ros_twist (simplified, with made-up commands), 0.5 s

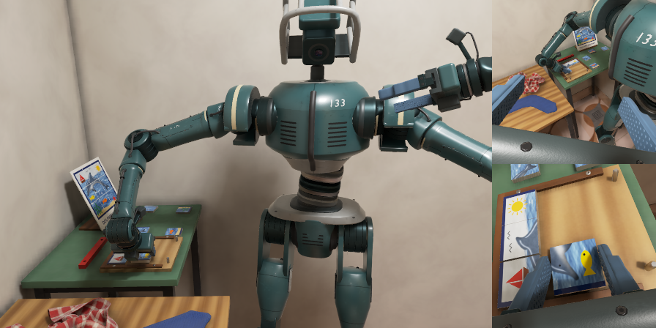R 224 -493 860, -70 -19 -69, -25 97 0, 55. L 309 179 1329, -23 -92 -32, -89 33 -32, 110. Base. Camera 1142 101 1425, -93 -26 -27, -27 96 -3

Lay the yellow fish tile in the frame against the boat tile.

right_twist: {linear: {x: 0.007, y: 0.002, z: -0.014}, angular: {x: 0.00, y: 0.00, z: 0.00}}
right_gripper: {position: 0.046}
left_twist: {linear: {x: 0.000, y: 0.000, z: 0.000}, angular: {x: 0.00, y: 0.00, z: 0.00}}
left_gripper: {position: 0.110}
cmd_vel: {linear: {x: 0.000, y: 0.000}, angular: {z: 0.000}}
